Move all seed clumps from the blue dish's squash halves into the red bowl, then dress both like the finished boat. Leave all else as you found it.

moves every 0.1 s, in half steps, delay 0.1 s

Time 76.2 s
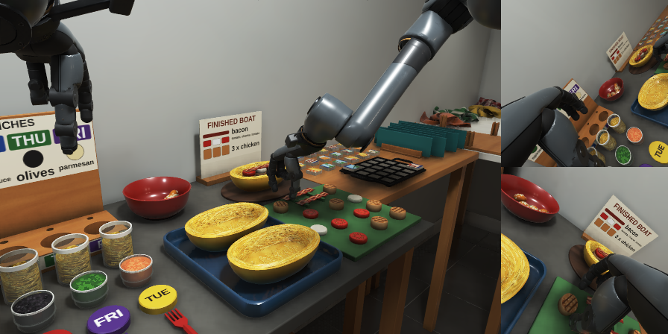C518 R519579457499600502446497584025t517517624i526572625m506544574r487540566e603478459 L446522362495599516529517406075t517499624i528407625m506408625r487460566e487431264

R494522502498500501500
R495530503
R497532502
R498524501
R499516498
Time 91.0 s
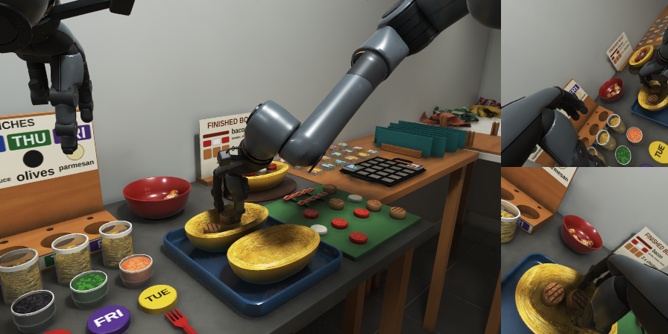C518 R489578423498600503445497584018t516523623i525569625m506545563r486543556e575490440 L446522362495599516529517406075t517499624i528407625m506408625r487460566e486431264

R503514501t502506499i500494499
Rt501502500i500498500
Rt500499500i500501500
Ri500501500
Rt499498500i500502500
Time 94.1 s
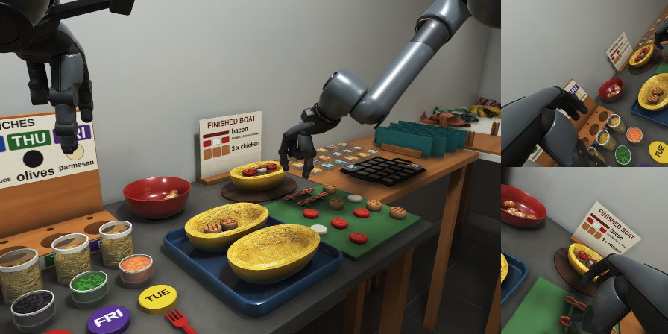C518 R529567463498600503445497583028t516516624i526577625m506544575r487540567e615469463 L446522362495599516529517406075t517499624i528407625m506408625r487460566e486431264

R570500569e558470498
R570502569e553474494
R568512566e545484493
R561524558e535494492
R542538540e513514494
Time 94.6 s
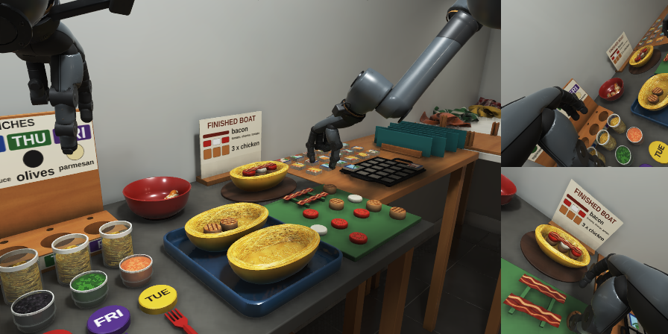C518 R548568482498600503445497583028t516516624i526577625m506544575r487540567e630462462 L446522362495599516529517406075t517499624i528407625m506408625r487460566e486431264

R520544520
R507538507
R501524502
R497510499
hold
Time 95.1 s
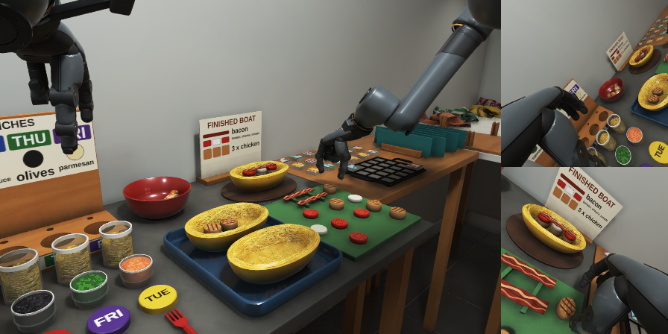C518 R554578488498600503445497583028t516516624i526577625m506544575r487540567e632467461 L446522362495599516529517406075t517499624i528407625m506408625r487460566e486431264

hold
hold
R502514499498502501500
R502528499
R502532499499500498500
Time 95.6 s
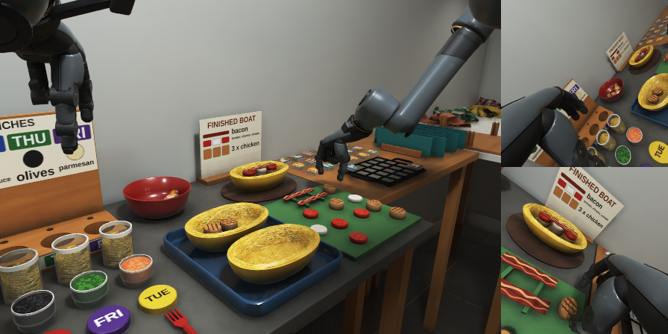C518 R554579488498600502446497584028t516516624i526577625m506544575r487540567e631468461 L446522362495599516529517406075t517499624i528407625m506408625r487460566e486431264

R502532499
R502526499
R499516498
R499508498
R500502500
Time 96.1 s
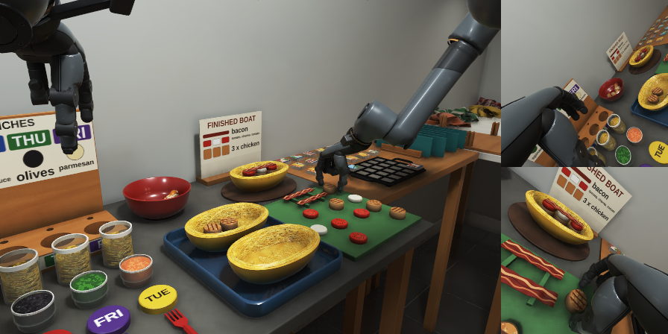C518 R554587488499600502446498584028t516516624i526577625m506544575r487540567e629474460 L446522362495599516529517406075t517499624i528407625m506408625r487460566e486431264

hold
Rt501504500i500496500
Rt500506500i499494500
Ri499494500
Rt500505500i499493500
Rt500504500i499493500
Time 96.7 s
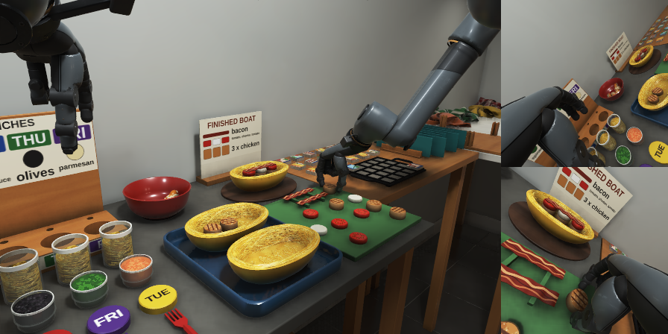C518 R554587488499600502446498584021t517520624i526571625m506544575r487540567e629474459 L446522362495599516529517406075t517499624i528407625m506408625r487460566e486431264

Rt501501500i500497499
Rt501505499i500494498m500500499r500500499
Rt501508498i499492497m500500497r500500497
hold
Rt501509498m500500497r500500497
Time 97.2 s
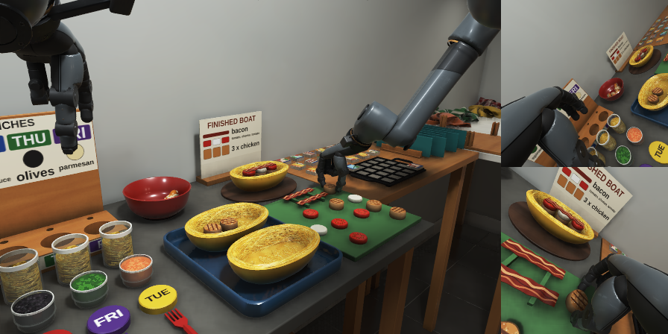C518 R554587488499600502446498584018t517521624i525568625m506544574r487540566e629474459 L446522362495599516529517406075t517499624i528407625m506408625r487460566e486431264

Ri499492499m500500497r500500497
Rm500500497r500500497
Rt501508499i499492498m500500497r500500497
R500498500
R500486500m500500497r500501497
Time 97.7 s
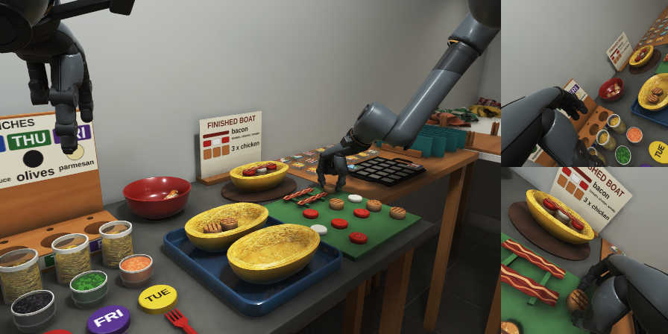C518 R554587488499600502446498584017t516522623i525568625m506544569r487540561e629474459 L446522362495599516529517406075t517499624i528407625m506408625r487460566e486431264

R500468500e503474508
R500444500m500500497r500501498e511454510
R496426498e520444509
R479426478e510452508
R457438459m500501498r500501499e491470508
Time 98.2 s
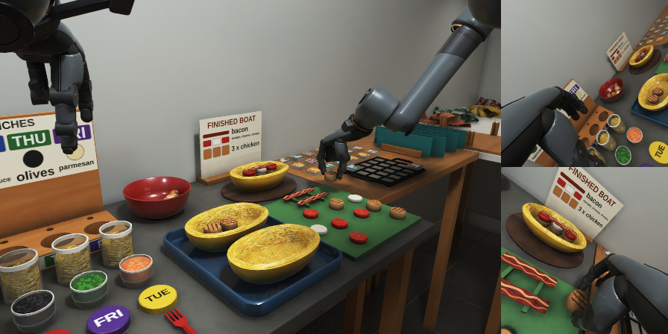C518 R554576488498600502446497584017t516522623i525568625m506544565r487542557e632465461 L446522362495599516529517406075t517499624i528407625m506408625r487460566e486431264

R439462442e468494509
R429486434e453514508
R427496430500500500500e447526506
R426500429e440530503
R426500429e433532500
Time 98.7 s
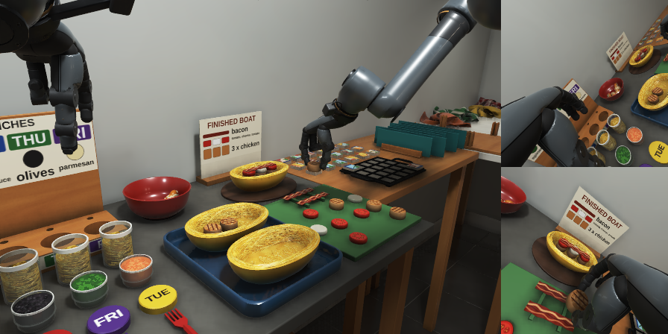C518 R538567472498600502446498584018t516522623i525568625m506545563r486542556e623464463 L446522362495599516529517406075t517499624i528407625m506408625r487460566e487431264

R427498430e433532495
R426498429e430532490
R427500430e428530487
R427500430e427528482
R427498430e426530476
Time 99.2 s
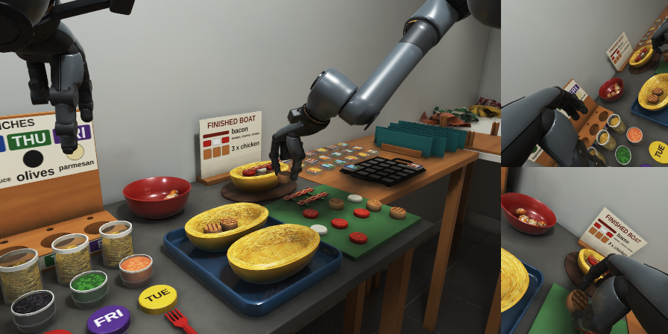C518 R518567452499600502446498584018t516522623i525568625m506545563r486542556e604473461 L446522362495599516529517406075t517499624i528407625m506408625r487460566e486431264

R430500431e430528471
R435502435e435526468
R445504447e445522469
R457506459e457518473
R473510472
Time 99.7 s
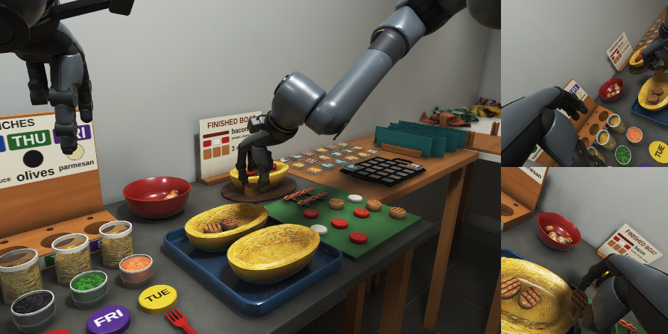C518 R500567434499600502446498584018t516522623i525568625m506545563r486542556e586481453 L446522362495599516529517406075t517499624i528407625m506408625r487460566e487431264

R486512485
R495508496
hold
hold
hold
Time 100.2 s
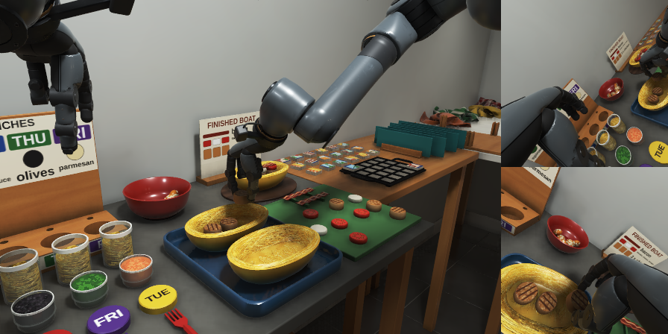C518 R495570430498600502446498584018t516522623i525568625m506545563r486542556e581483450 L446522362495599516529517406075t517499624i528407625m506408625r487460566e487431264

R502512499
R502524499
R502532499
R502536499503500501500
R501534497
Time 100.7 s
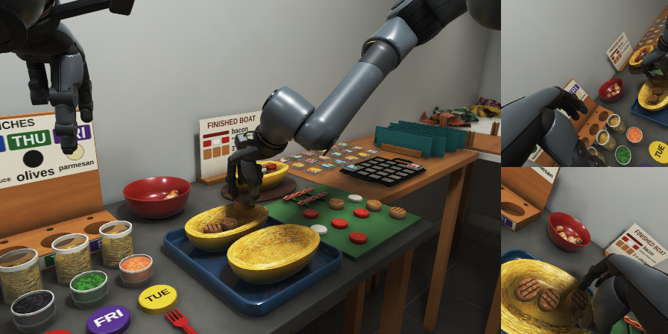C518 R496573430498600502446498584018t516522623i525568625m506545563r486542556e581486448 L446522362495599516529517406075t517499624i528407625m506408625r487460566e487431264

R502528499e494508490
R502520499
R500512500t502506499i500494499
Rt501502500i500498500
R500502500t500499500i500501500
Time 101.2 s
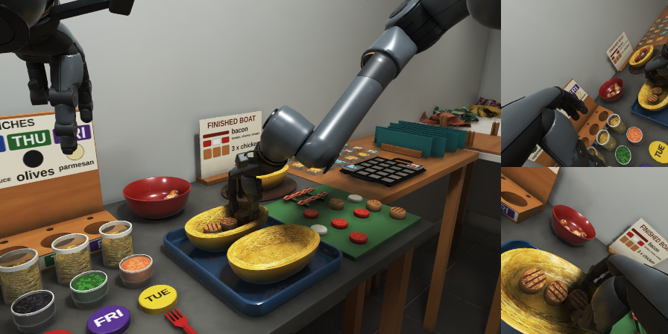C518 R496581430498600503446497584018t516522623i525568625m506545563r486542556e580489445 L446522362495599516529517406075t517499624i528407625m506408625r487460566e487431264

Ri500501500
Rt500498500i500501500
Rt500498500i500502500
Rt500498500
Rt500498500
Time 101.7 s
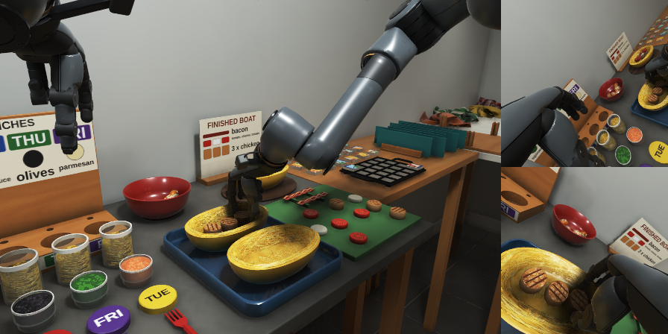C518 R496581430498600503446497584021t516520623i526570625m506545563r486542556e580489445 L446522362495599516529517406075t517499624i528407625m506408625r487460566e487431264

Rt499497500
R501496502t499495500i500502500
R501494502
R500496500t499496500
Rt500497500
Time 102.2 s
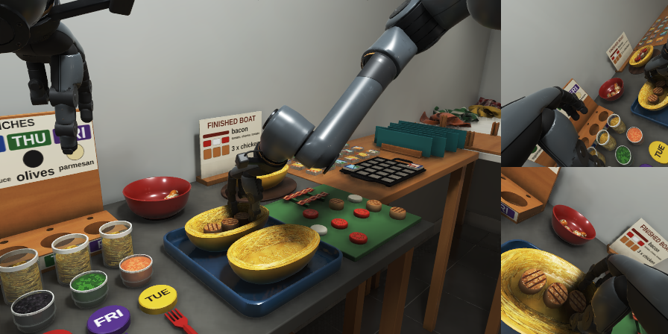C518 R496581430498600503446497584025t516517623i526572625m506545563r486542556e580489445 L446522362495599516529517406075t517499624i528407625m506408625r487460566e487431264

hold
Ri500502500
R500498500
R500484500
R504468502t500496500i501506500m500499502r500499502
R518450510500498500500t501500500i500504500m500500506r500499505
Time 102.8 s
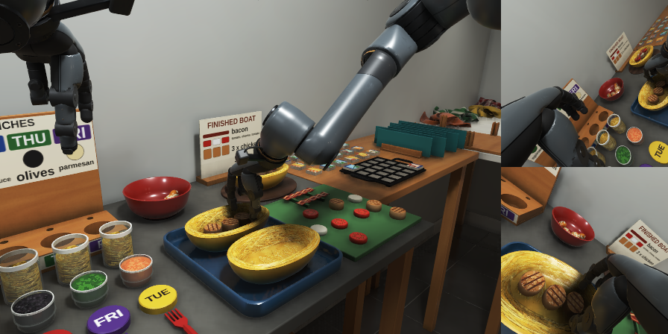C518 R496578430498600503446497584028t516514623i526574625m506545563r486542556e580488446 L446522362495599516529517406075t517499624i528407625m506408625r487460566e487431264

R536438520t501501500m500501507r500498506e537458543
R562454534500496500500t501502500m500500506r500498506e557454549
R584478546499494498500m500500505r500499505e577462546
R594492554499494498500m500499504r500500504e590466540
R595498553500492500500m500499503e591464532
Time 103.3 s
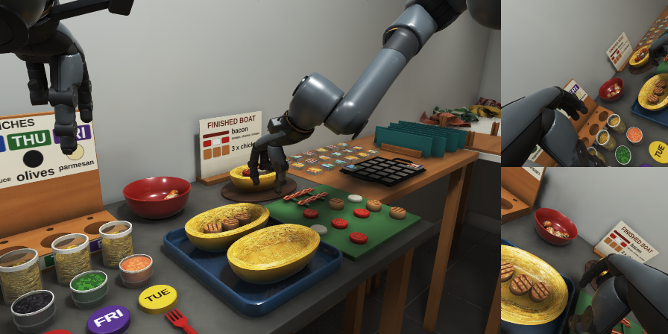C518 R511567439498600503443497582029t517515623i526577625m506544572r487540565e593478457 L446522362495599516529517406075t517499624i528407625m506408625r487460566e487431264

R594502551500492500500e591464523
R593502550499492498500m500500501e591462516
R594500551499492498500e591460508
R594502551500492500500e588460501
R589510550498494501500e578466495
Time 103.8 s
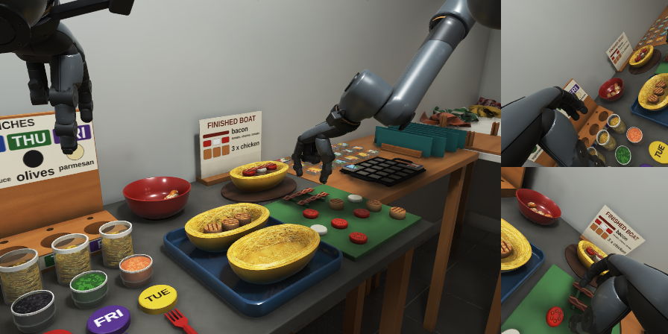C518 R537567453498600503436497577029t517515623i526577625m506544575r487540567e618468463 L446522362495599516529517406075t517499624i528407625m506408625r487460566e486431264

R581522545498494501500e563476491
R556534533500496500500
R533546519
R514542508
R501528502
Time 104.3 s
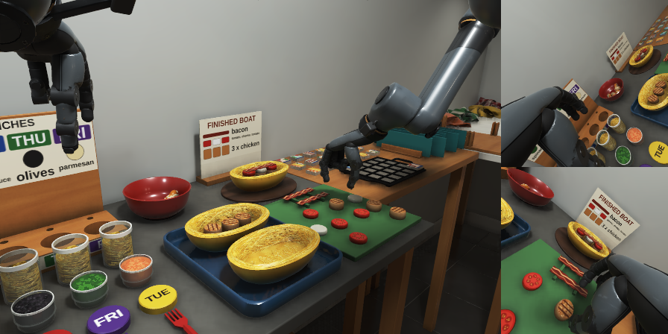C518 R553576463498600502434497575029t517515623i526577625m506544575r487540567e632465461 L446522362495599516529517406075t517499624i528407625m506408625r487460566e486431264

R497514499
hold
hold
hold
R500512500
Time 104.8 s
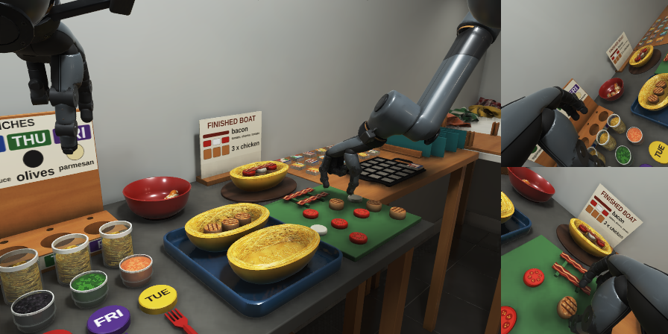C518 R553578462498600502434497575029t517515623i526577625m506544575r487540567e631468461 L446522362495599516529517406075t517499624i528407625m506408625r487460566e486431264

R500526500
R499534498
R498534501
R500526500
R500516500e488508500
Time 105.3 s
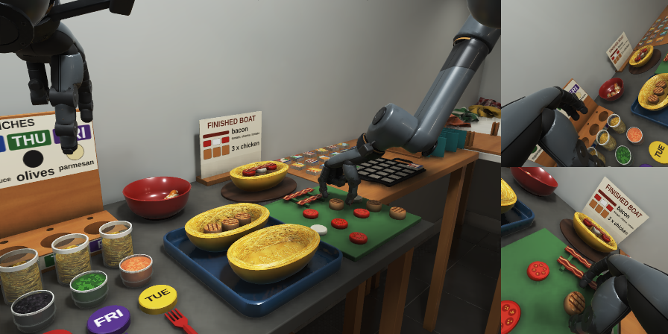C518 R553586463498600502434497575029t517515623i526577625m506544575r487540567e630473460 L446522362495599516529517406075t517499624i528407625m506408625r487460566e486431264

R502508499e489502502
R500502500e498500501
hold
Rt500503500i500497500
Rt500505500i500495500
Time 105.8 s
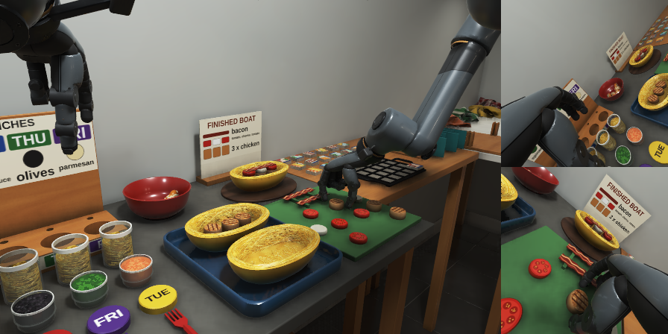C518 R552587462498600502434497575029t517515623i526577625m506544575r487540567e628474460 L446522362495599516529517406075t517499624i528407625m506408625r487460566e487431264

Ri500495500
Rt500504500i500495500
Rt500503500i500495500
Rt500503500i500495500
Rt500499500i500499500
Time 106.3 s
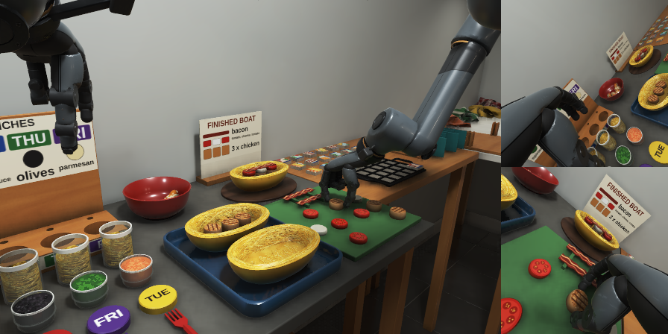C518 R553587462498600502434497575020t517520623i526570625m506544575r487540567e628474460 L446522362495599516529517406075t517499624i528407625m506408625r487460566e487431264

Rt501503500i500496499m500500499r500500499
Rt501508499i500492498m500500497r500500497
hold
Rt500509498i499492498m500500497r500500497
Rm500500497r500500497
Rt501508499m500500497r500500497
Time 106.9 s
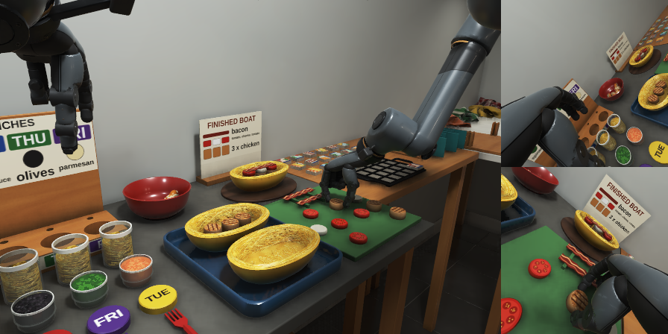C518 R553587462498600502434497575018t517522623i525568625m506544572r487540563e628474460 L446522362495599516529517406075t517499624i528407625m506408625r487460566e487431264

Rm500500497r500500497
hold
R500498500m500500497r500501497
R500486500
R500468500m500500497
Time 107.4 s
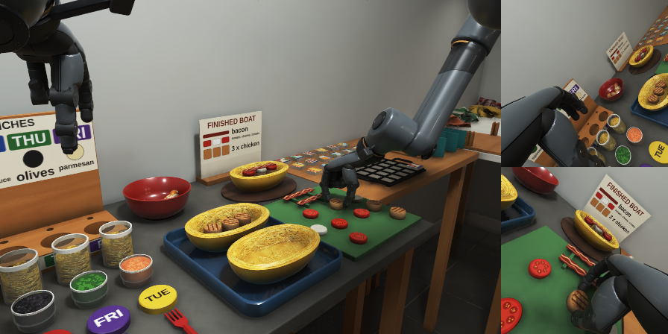C518 R553587462498600502434497575018t516522623i525568625m506544567r487541559e628474460 L446522362495599516529517406075t517499624i528407625m506408625r487460566e487431264

R500440500r500501499
R497420495
R480424472499502498500m500501499r500501499e501456509
R462442444499504498500e478482510
R447468427500506500500e455516507
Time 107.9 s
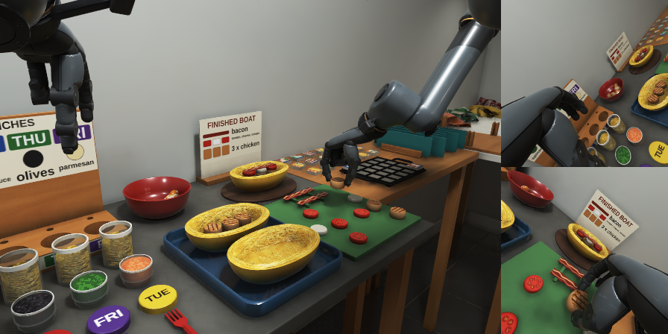C518 R551571460498600502434497575018t516522623i525568625m506544564r487542557e632464461 L446522362495599516529517406075t517499624i528407625m506408625r487460566e486431264

R440488417500506500500e438538504
R438498414502506499500e429548500
R438500414500508500500e422552493
R440500413500508500500e422554486
R441498414500508500500e421554477
